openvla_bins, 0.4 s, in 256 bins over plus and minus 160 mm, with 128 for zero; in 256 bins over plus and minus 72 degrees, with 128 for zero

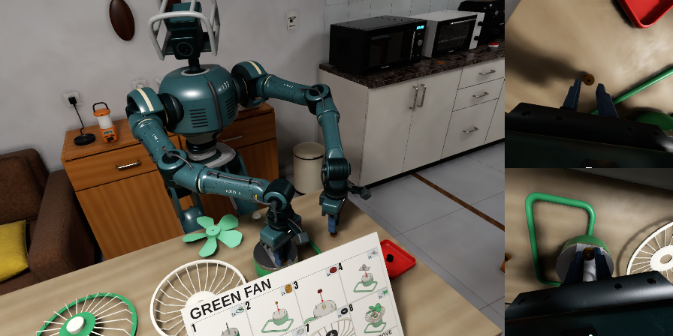R 81 240 875, 8 85 52, -71 42 -57, 20. L 258 181 1035, 9 85 52, -49 49 -72, 29. Base. Camera 759, -9 -85 -52

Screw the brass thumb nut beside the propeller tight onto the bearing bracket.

128 128 128 135 199 172 1 128 128 128 128 128 128 66 128 128 128
